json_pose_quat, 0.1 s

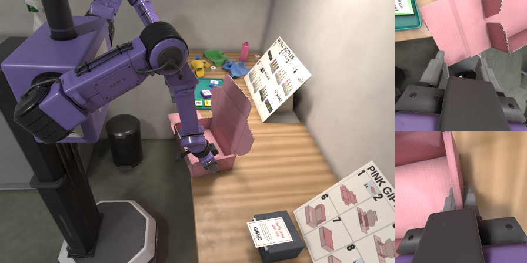R 497 -73 883, 45 13 -88, 27 -96 0, 14. L 360 277 954, 22 -36 -91, -27 -91 30, 60. Base. Camera 341 -711 1632, 10 74 -66, 100 -6 7
{"right": {"position": [0.497, -0.073, 0.883], "rotation": [0.035, -0.961, -0.132, -0.239], "gripper": 0.014}, "left": {"position": [0.360, 0.277, 0.954], "rotation": [0.173, 0.970, -0.114, 0.131], "gripper": 0.060}, "base": [0.000, 0.000, 0.000]}

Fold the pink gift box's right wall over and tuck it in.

{"right": {"position": [0.498, -0.073, 0.882], "rotation": [0.032, -0.962, -0.132, -0.238], "gripper": 0.008}, "left": {"position": [0.361, 0.314, 0.936], "rotation": [0.228, 0.966, -0.010, 0.123]}}
